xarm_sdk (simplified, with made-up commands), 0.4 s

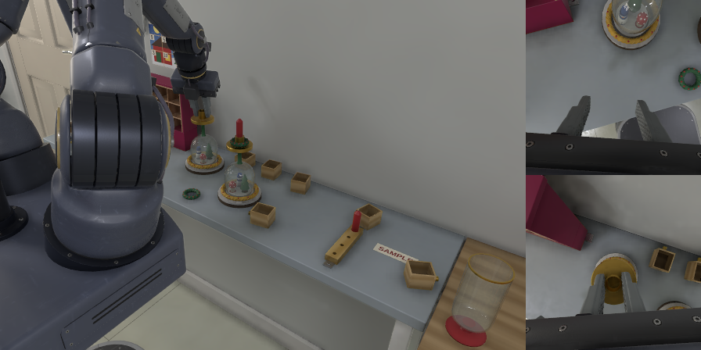R 546 127 164, 34 16 -93, 41 -91 0, 21. L 407 202 93, 31 -11 -94, -34 -94 0, 59. Base. Camera -190 -594 556, 71 50 -50, 59 -81 3
right.set_servo_cartesian([545.9, 127.3, 164.4, -179.9, -22.1, 24.2])
right.set_gripper_position(162)
left.set_servo_cartesian([407.4, 202.2, 92.9, 180.0, -19.1, -20.0])
left.set_gripper_position(456)
base.move(0.0, 0.0, 0.0)

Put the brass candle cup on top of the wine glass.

right.set_servo_cartesian([545.5, 126.7, 163.5, -180.0, -22.2, 24.2])
right.set_gripper_position(278)
left.set_servo_cartesian([407.5, 202.2, 92.9, 180.0, -19.1, -20.0])
base.move(0.0, -0.1, 0.0)
